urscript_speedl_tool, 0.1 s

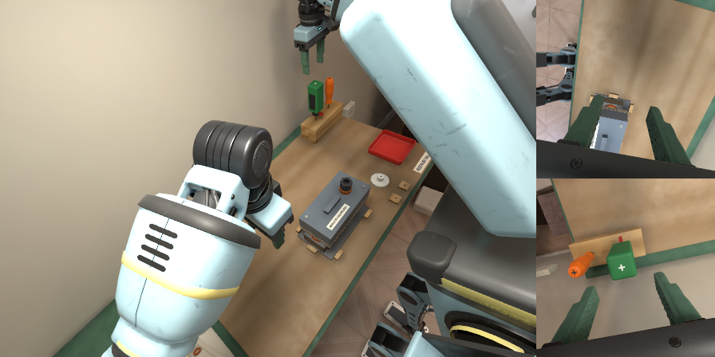R 75 400 754, 0 100 0, -67 0 -75, 64. L -74 402 195, -1 100 0, -75 -1 67, 50. Base. Camera 706, -13 78 62, 99 17 0

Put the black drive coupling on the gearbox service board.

speedl(in_tool([0.000, 0.000, 0.000, 0.00, 0.00, 0.00]), a=5) # right
rq_move(106) # right
speedl(in_tool([-0.232, -0.013, 0.061, 0.00, 0.00, 0.00]), a=5) # left
rq_move(139) # left
set_base([0.000, 0.000, 0.00])
